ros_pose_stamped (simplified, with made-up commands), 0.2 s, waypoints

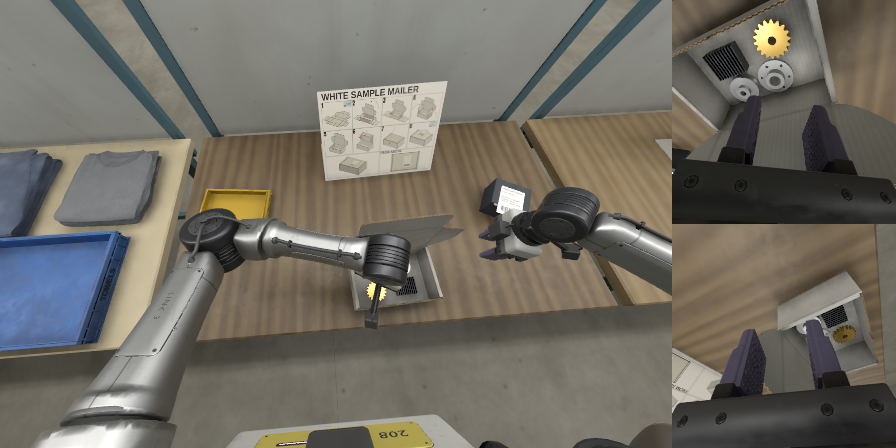R 365 -389 216, 1 11 -99, -96 29 2, 40. L 319 -111 191, 5 -8 -100, 49 87 -4, 40. Base. Head -4 66. Camera 219 -4 734, 41 -3 -91, -7 -100 0
right_pose: {position: {x: 0.3648, y: -0.3891, z: 0.2156}, orientation: {x: -0.595, y: 0.802, z: 0.041, w: 0.039}}
right_gripper: {position: 0.0399}
left_pose: {position: {x: 0.3190, y: -0.1106, z: 0.1907}, orientation: {x: 0.255, y: 0.966, z: -0.031, w: 0.032}}
left_gripper: {position: 0.0405}
base: {forward: 0.0000, left: 0.0000, turn_left: 0.000}
head: {pan: -0.071, tilt: 1.152}

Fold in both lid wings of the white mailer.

right_pose: {position: {x: 0.3778, y: -0.3764, z: 0.2225}, orientation: {x: -0.639, y: 0.766, z: 0.054, w: 0.051}}
left_pose: {position: {x: 0.3308, y: -0.0558, z: 0.2136}, orientation: {x: 0.399, y: 0.915, z: -0.041, w: 0.046}}
